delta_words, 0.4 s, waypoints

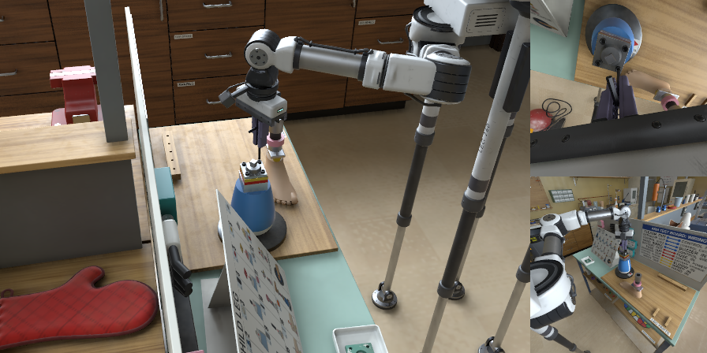R 10 797 1144, -1 100 1, -70 -1 71, 4. Base. Camera 1865, 2 62 79, 100 -3 0

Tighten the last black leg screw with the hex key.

R down 5 ccw 30 close 4
